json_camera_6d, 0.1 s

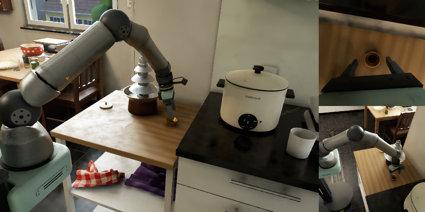R 62 30 1189, 22 90 38, -12 41 -90, 84. Base. Camera 1411, 4 -91 -42
{"arm": {"position": [0.062, 0.030, 1.189], "rotation": [0.968, -0.156, -0.197, -0.117, 0.413, -0.903], "gripper": 0.084}, "base": [0.000, 0.000, 0.000]}

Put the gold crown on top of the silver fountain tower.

{"arm": {"position": [0.063, 0.033, 1.191], "rotation": [0.968, -0.156, -0.197, -0.117, 0.414, -0.903], "gripper": 0.084}, "base": [0.000, 0.000, 0.000]}
